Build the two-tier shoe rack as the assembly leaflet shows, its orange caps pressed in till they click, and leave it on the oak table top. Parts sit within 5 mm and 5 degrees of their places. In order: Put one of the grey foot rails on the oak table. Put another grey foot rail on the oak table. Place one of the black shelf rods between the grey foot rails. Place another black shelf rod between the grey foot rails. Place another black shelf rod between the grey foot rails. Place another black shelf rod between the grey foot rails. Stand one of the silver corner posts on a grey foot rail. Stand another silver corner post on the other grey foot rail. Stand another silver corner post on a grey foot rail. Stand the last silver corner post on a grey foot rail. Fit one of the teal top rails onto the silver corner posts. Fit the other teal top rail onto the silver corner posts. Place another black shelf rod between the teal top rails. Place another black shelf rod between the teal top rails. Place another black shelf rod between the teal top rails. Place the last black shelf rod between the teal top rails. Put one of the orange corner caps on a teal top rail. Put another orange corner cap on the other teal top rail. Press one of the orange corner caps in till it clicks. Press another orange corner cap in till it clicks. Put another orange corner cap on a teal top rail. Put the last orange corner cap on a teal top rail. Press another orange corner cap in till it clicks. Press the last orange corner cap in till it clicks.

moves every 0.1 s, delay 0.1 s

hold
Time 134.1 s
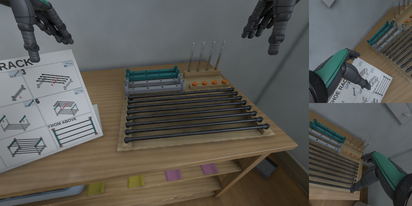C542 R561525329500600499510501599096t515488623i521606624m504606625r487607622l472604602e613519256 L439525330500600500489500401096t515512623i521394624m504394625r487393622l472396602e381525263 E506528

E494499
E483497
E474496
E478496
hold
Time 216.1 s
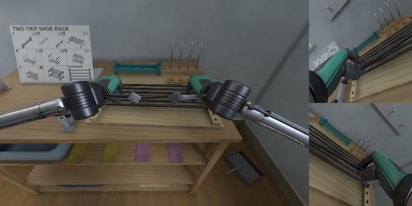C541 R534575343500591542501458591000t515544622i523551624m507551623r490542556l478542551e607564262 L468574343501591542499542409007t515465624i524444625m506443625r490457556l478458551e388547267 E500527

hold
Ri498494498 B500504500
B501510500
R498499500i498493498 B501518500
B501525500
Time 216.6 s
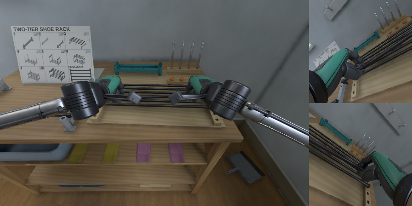C541 R534575343500591542501458591000t515544622i523551625m507551623r490543556l478542551e607564262 L468574343501591542498542409007t515465624i524444625m506443625r490457556l478458551e388547267 E500527

B502533500
B503539500
B503545500
B503551500
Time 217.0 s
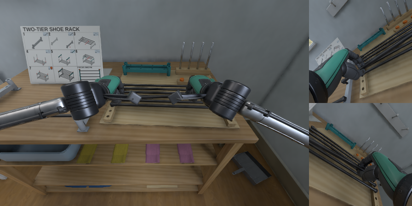C541 R534575343500591542501458591000t515544622i523551625m507551623r490543556l478542551e607564262 L468574343501591542499542409007t515465624i524444625m506443625r490457556l478458551e388547267 E500527

B503556500
B503561500
B504564500
B504568500
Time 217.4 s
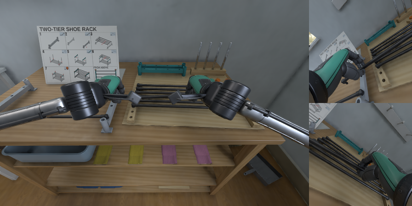C541 R534575343500591542501458591000t515544622i523551625m507551623r490543556l478542551e610564262 L468574343501591542499542409007t515465624i524444625m506443625r490457556l478458551e392547267 E500527

B504570500
B504571500
B504572501
B504572501
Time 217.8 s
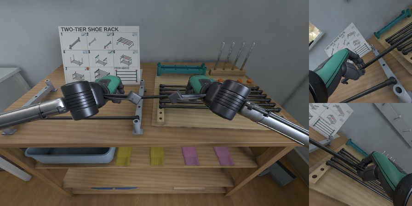C541 R534575343500591542501458591000t515544622i523551625m507551623r490543556l478542551e611564262 L468574343501591542499542409007t515465624i524444625m506443625r490457556l478458551e392547267 E500527

B505571500
B505569500
B504567500
B503564500
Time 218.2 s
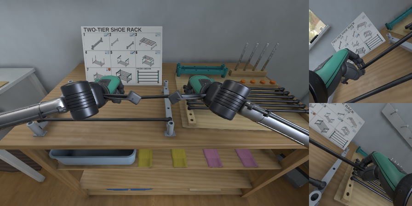C541 R534575343500591542501458591000t515544622i523551625m507551623r490543556l478542551e607564262 L468574343501591542499542409007t515465624i524444625m506443625r490457556l478458551e389547266 E500527

B503560500
B503555500
B503549500
B503544500
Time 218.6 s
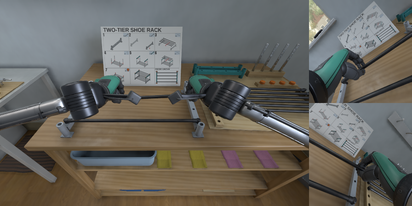C541 R534575343501591542501458591000t515544622i523551625m507551623r490543556l478542551e610564262 L468574343501591542499542409007t515465624i524444625m506443625r490457556l478458551e391547267 E500527

B503538500
B502531500
B501523500
B501516500
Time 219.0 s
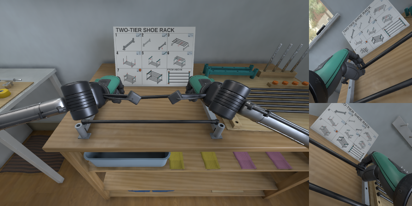C541 R534575343501591542501458591000t515544622i523551625m507551623r490543556l478542551e609564262 L468574343501591542499542409007t515465624i524444625m506443625r490457556l478458551e390547267 E500527

B501509500
hold
hold
hold
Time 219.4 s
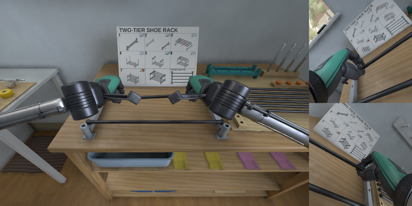C541 R534575343500591542501458591000t515544622i523551625m507551623r490543556l478542551e607564262 L468574343501591542499542409007t515465624i524444625m506443625r490457556l478458551e388547267 E500527

hold
hold
R500513501500500503500 L500507500500500503500
R502527502499499505500 L502515501499499505500
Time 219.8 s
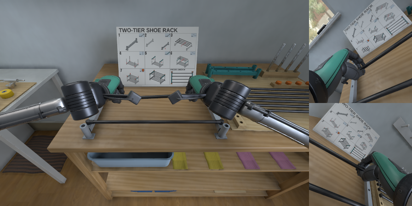C541 R534575343500591542501458591000t515544622i523551625m507551623r490543556l478542551e607564262 L468574343501591542498542409007t515465624i524444625m506443625r490457556l478458551e388547267 E500527

R502530502499499505500 L503518501499499505500
R501523501 L502516501500500504500
R500513500500500502500 L500510500500500502500
hold
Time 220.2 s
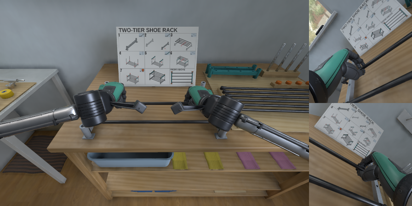C541 R534587344494591541503459591000t515544622i523551625m507551623r490543556l478542551e608568257 L469581344494591541496541409007t515465624i524444625m506443625r490457556l478458551e391550268 E500527

R500499499500500500500
L500499499
hold
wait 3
R500502501 L500502500
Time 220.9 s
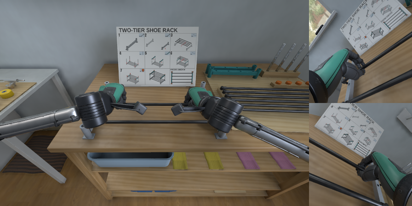C541 R534587343494591541503459591000t515544622i523551625m507551623r490543556l478542551e609568257 L469581344494591541497541409007t515465624i524444625m506443625r490457556l478458551e391550269 E500527

R499505501 L499505500
R499506501501500500500 L499506500
R500505500 L500505500501500500500
R501505500 L501504500
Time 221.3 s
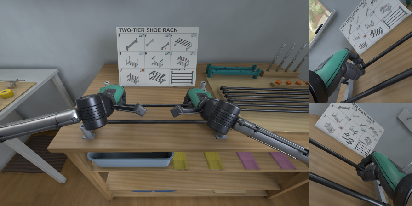C541 R534589344494591542503458591000t515544622i523551625m507551623r490543556l478542551e608569257 L468583344494591542497542409007t515465624i524444625m506443625r490457556l478458551e391551268 E500527

R501504500 L501505499
R500503500 L500505500
hold
hold
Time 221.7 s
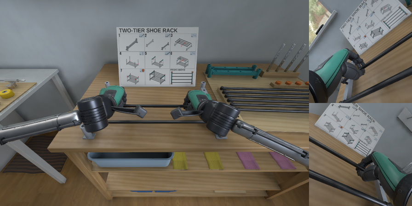C541 R534590344494591542503458591000t515544622i523551625m507551623r490543556l478542551e608569257 L469584344495590542497542409007t515465624i524443625m506443625r490457556l478458551e391552268 E500527

L500504500
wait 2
R500498500 L500502500499500500500
R500497500499500499500 L500499500499500499500
R500495500t501507498i499495498m499498500r500501499l500501499 L500497501i498511496m500507497
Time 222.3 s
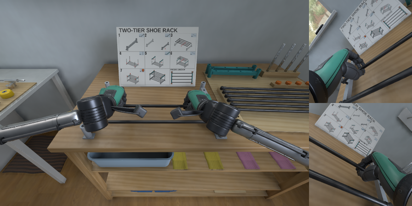C541 R534590344494591541503459591000t515544622i523551625m507551623r490543556l478542551e608569257 L469584344495591542497542409007t515465624i524443625m506443625r490457556l478458551e391552268 E500527

R500494500t501505498i499496498m499499500 L500495501
R500495499t502511496i499493497m499496498r500501500 L500495500
Rl501499501
hold
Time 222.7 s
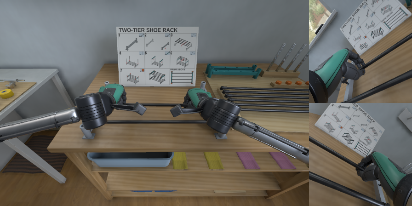C541 R534588344495591541503459591000t515544622i524551625m505551623r490544555l478542550e608568257 L469582344495591542497541409007t515465624i524444626m506443625r490457556l478458551e390551268 E500527

hold
Ri497493497
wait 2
R500498500 L500498499499500500500
R500496501500499500500 L500497499
hold
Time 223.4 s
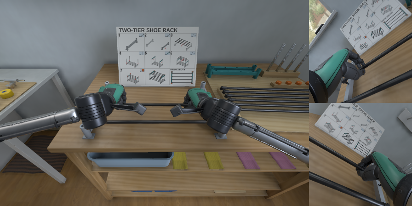C541 R534588344495591541503459591000t515544622i523551625m505551623r490544556l478542551e608568257 L469582344495591541497541409007t515465624i524444626m506443625r490457556l478458551e390551268 E500527

hold
hold
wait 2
R500503499 L500502500
R500505499 L500505500
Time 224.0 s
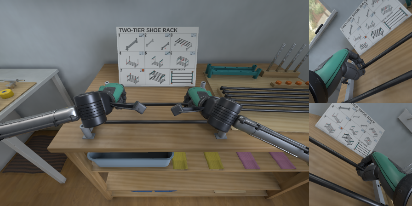C541 R534587344494591541502459591000t515544622i523551625m505551623r490544556l478542551e608568257 L469582344495591541497541409007t515465624i524444626m506443625r490457556l478458551e390551268 E500527

R500506500 L500506499
R500505500e501499500 L500505499
R500505500e501499500 L500504500e500498500
R500504499 L500504500
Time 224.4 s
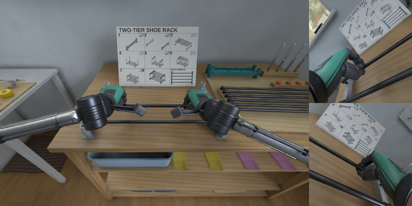C541 R534590344495591541502459591000t515544622i523551625m505551623r490544556l478542551e608568257 L469584344495591541497541409007t515465624i524444626m506443625r490457556l478458551e390552268 E500527

L500502500
hold
R500500500
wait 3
R500505500501500500500t502508497i499495498m500498499r500499501 L500505499501500500500t501492498i499506498m500503499
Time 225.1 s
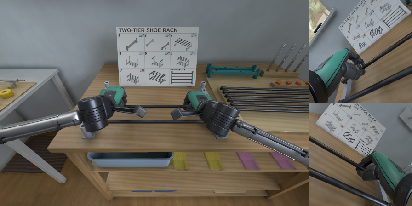C541 R534591344494591541502459591000t515544622i523551625m505551623r490544556l478542551e608568257 L469585344495591541497541409007t515465624i524444626m506443625r490457556l478458551e391551268 E500527

R500510500502500501500t501498500i500503500m501505501r500499502l501498502 L500509499502500501500t500499500i500501500m500501500
R500509499t500488502i501510501m501512502r500496506l500499505 L500507499502500501500t500501500i500499500m500499500
Rt500484502i502514500m501514502r500497509l500498505 Lt500501500i500498500m500498500
Ri500511500r500498509 Lt500502499i500498499m500498499
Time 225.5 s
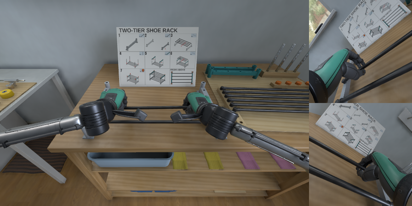C541 R534592344494590543502457590000t515541623i523555625m506556624r490542558l479540553e609569256 L469587344495590543497543410009t515466624i525442626m507442626r490457556l478458551e391553268 E500527

Rr500500507l500500502 Lt500503499i499498499m500498499
Rl501500502 Lt500506500i500493499m500494499r500502504l500501502
Rr500500505 Lt500504501i499493500m499494500r500501503l501503503
R500502502500500501500r500500501l500500502 Li499496500r500502507l501502505
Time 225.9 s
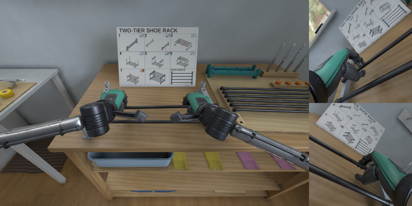C541 R534593344495590542502458591023t515528624i523566625m507566625r490540566l478540557e609570256 L469587344495590543497543410017t515470624i525437625m507437625r490457557l478459552e391553268 E500527

Rr500500499l500500502 Li499500500m500499500r500500504l500501503
R500498499 Lr500500504l500500502
R501491497 L500494500r500500502l500500502
R501480495r500500499 L500486500r500500502
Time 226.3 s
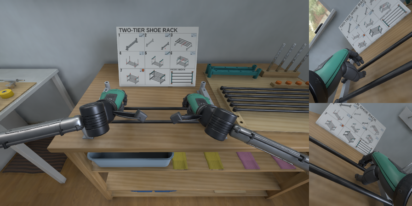C541 R534593344494590543503458591023t515528624i523566625m507566625r490540567l479539560e609570255 L469587344495590543497543410024t515472625i524434625m506433625r490459563l478461556e391553268 E500527

R501471494500500499500 L500478500500500499500l501500502
R501468494 L499475499500501498500r500501501
R500469497500501497500e498489511 L499478499500501497500r500501501l500500501
R497472501500501494500e493490517 L499483499500501495500r500501501l500500501
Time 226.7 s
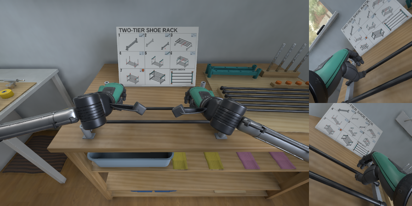C541 R534583342495590543502458591023t515528624i523566625m507566625r490540566l479539560e609567257 L469580343496590543497543410023t515472625i524434625m506433625r490459565l479461559e390550268 E500527

R496481502500501494500 L499490499
hold
hold
hold
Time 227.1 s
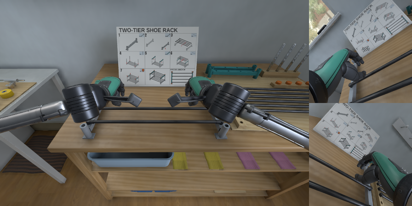C541 R534575342501590543501457590023t515528624i523566625m507566625r490540566l479539560e607564262 L468575343501590543498543410023t515472625i524434625m506433625r490460566l479461560e389548266 E500527

hold
hold
hold
hold
B500498500
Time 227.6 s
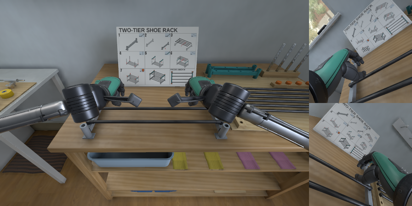C541 R534575342501590543501457590023t515528624i523566625m507566625r490540566l479539560e607564262 L468575343500590543498543410023t515472625i524434625m506433625r490460566l479461560e388549267 E500527

B500492500
B500485500
B500478500
L503499500500500500500 B500472500
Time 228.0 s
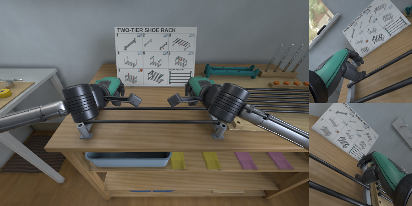C541 R534575342501590543501457590023t515528624i523566625m507566625r490540566l479539560e607564262 L468575343501590543498543410023t515472625i524434625m506433625r490460566l479461560e388549266 E500527

B500465500
B500459500
B500453500
B500449500
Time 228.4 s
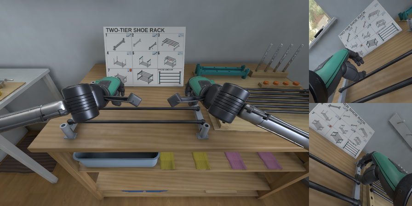C541 R534575342501590543501457590023t515528624i523566625m507566625r490540566l479539560e608564262 L469575343501590543499543410023t515472625i524434625m506433625r490460566l479461560e389549266 E500527

B499444500
B499440500
B500436500
B500434500
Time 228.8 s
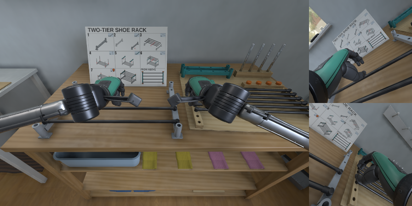C541 R534575342501590543501457590023t515528624i523566625m507566625r490540566l479539560e604564262 L469575343501590543499543410023t515472625i524434625m506433625r490460566l479461560e385549267 E500527

B500432500
B500431500
B500430500
B499430500
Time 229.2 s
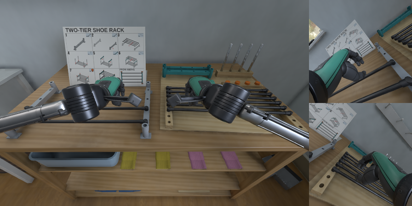C541 R534575342501590543501457590023t515528624i523566625m507566625r490540566l479539560e604564262 L468575343501590543498543410023t515472625i524434625m506433625r490460566l479461560e385549267 E500527

B499431500
B500433500
B500436500
B500439500
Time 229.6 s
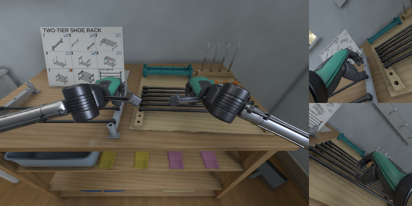C541 R534575342501590543501457590023t515528624i523566625m507566625r490540566l479539560e604564262 L468575343501590543498543410023t515472625i524434625m506433625r490460566l479461560e385549267 E500527

B499442500
B500446500
B500451500
B500457500
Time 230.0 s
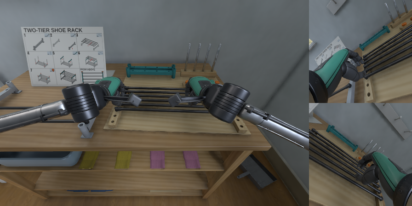C541 R534575342501590543501457590023t515528624i523566625m507566625r490540566l479539560e604564262 L468575343501590543498543410023t515472625i524434625m506433625r490460566l479461560e385549267 E500527

B500463500
B500470500
B500476500
B499482500
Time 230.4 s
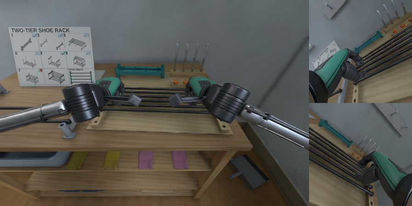C541 R534575342501590543501457590023t515528624i523566625m507566625r490540566l479539560e607564262 L468575343501590543498543410023t515472625i524434625m506433625r490460566l479461560e388549267 E500527

B500489500
hold
hold
hold
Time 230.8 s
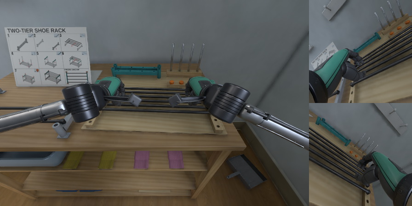C541 R534575342501590543501457590023t515528624i523566625m507566625r490540566l479539560e607564262 L468575343501590543498543410023t515472625i524434625m506433625r490460566l479461560e388549267 E500527

hold
hold
hold
hold
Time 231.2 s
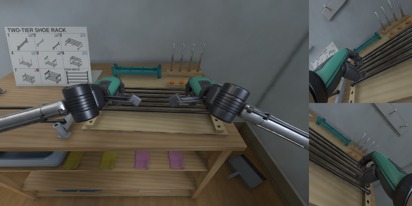C541 R534575342501590543501457590023t515528624i523566625m507566625r490540566l479539560e607564262 L468575343501590543498543410023t515472625i524434625m506433625r490460566l479461560e388549267 E500527

hold
R500512498500502500500 L500512501500502500500
R500525496499504500500 L500523503500503500500
R499529496 L499528503500503500500
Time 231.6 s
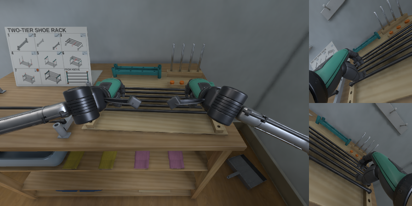C541 R534579342502591542502458591023t515528624i523566625m507566625r490540566l479539560e607565261 L468578344501591542497542410023t515472625i524434625m506433625r490460566l479461560e388549266 E500527

R499526497500502500500t500503500i500498500m500497500 L499525502500502500500t500496499i500502500m500502500
R500522498t500505500i500496500m500495500 L500522501t500494499i500504500m500504500
R500518498m500495500 L501517500500501500500t500495500i500504500m500504500
R500510499t500504500i500496500m500494500 L500510500i500505500m500504500
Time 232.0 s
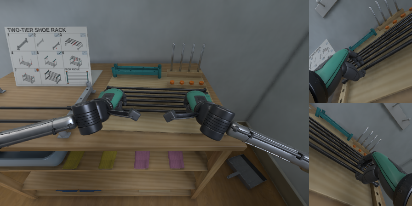C541 R533589341503591542505458591017t515531624i523563625m507562626r490540566l479539560e606569259 L468588345502591542495542410016t515468624i524437625m506436625r490460566l479461560e388553264 E500527

Rt500504500i500496500m500494500 L500503500t500497500i500505500m500504500
R500500500t500504500i500496500m500494500 Lt500496500i500505500m500504500
Rt500499500i500496500m500499499 Lt500496500i500505500m500504500
Ri500496500 Lt500501500i499500500m500505500
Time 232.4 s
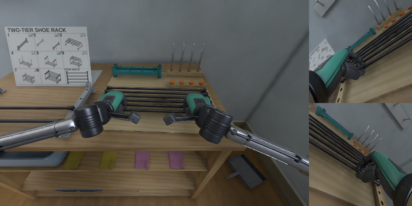C541 R534591341503591542505458591010t515534625i523559625m507558626r490540566l479539560e606570258 L468590345503591542494542410009t515465625i524441626m506441625r490460566l479461560e388554264 E500527

Rt500505499i500499500m499496499 Lt500495498i499503499m500501499
Rt501512497i499497499m499493498r500500498l500500498 Lt501488496i499505498m500503498r500500498l500499498
Rt501518494i499494497m499490496r500500497 Lt502481494i499508497m499505497r500500497l501500497
R500498500t502518494i499492497m499489495r500500497l501500497 L500498500i499509497m499507497r500500497l501500497
R500490500r500500497 L500490500r500500497l501500497
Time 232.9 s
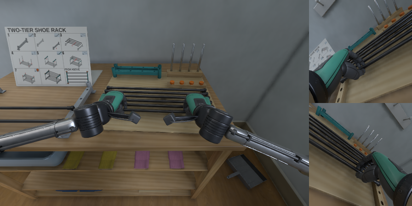C541 R534591341503591542505458591008t515535624i523558625m506557626r490540564l478539558e606570258 L468590345503591542494542410007t515464624i524442626m506442625r490460564l479461558e388554264 E500527

R500481500i498492497r500500497l501501498e501492506 L500481500m500508497r500500497e499490502
R500475501r500500497l501500498 L500475499500499500500t501484494r500500497l500500498
R500474502500499500500r500500497l500500498 L500474498500498500500r500500497l500500498
R501472504500497500500 L500473497500497500500
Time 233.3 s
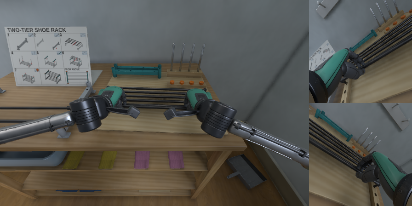C541 R534583341503591542505458591007t515535624i523557625m506557626r490540560l479540555e606567261 L468582344502591542495542410007t515464624i524442626m507442625r490460560l479461554e388551265 E500527

R501473506500496500500t502518494i499493497r500501497l500500498 L500474497500496500500r500499498l500499498
R501482504 L500483497
R501493502500499501500l500501498
L500499500r499499499l500499499
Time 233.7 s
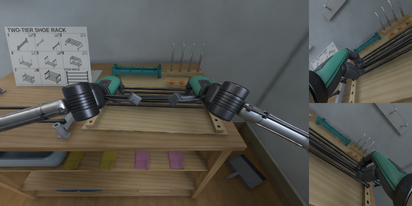C541 R534575343501591542501458591007t515535625i523557625m506557626r491540558l479540553e607564262 L469574343501591542499542409007t515464624i524442626m507442625r491459558l479460552e389549267 E500527

R500500500500500500500t501518494r499501499l500501499
hold
Lr500499499l500499499
Rr500502499l500501499
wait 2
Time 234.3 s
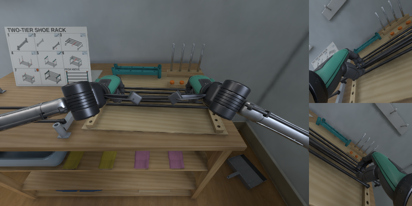C541 R534575343501591542501458591007t515535625i523557625m506557626r490542556l478542551e607564262 L469574343501591542499542409007t515464624i524442626m507442625r490458556l478458551e389549267 E500527

B500504500
B501510500
B503519500
B504527500
